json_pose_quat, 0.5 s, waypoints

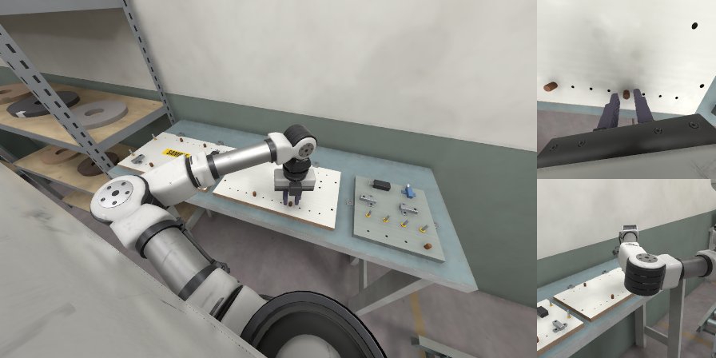R 592 144 25, 0 0 -100, 48 -88 0, 25. Base. Head 28 46. Camera 241 38 493, 62 33 -72, 47 -88 0
{"arm": {"position": [0.592, 0.144, 0.025], "rotation": [0.002, 0.969, 0.247, -0.001], "gripper": 0.025}, "base": [0.000, 0.000, 0.000], "head": [0.492, 0.798]}

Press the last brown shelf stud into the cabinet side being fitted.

{"arm": {"position": [0.599, 0.082, 0.054], "rotation": [0.002, 0.969, 0.247, 0.000]}}
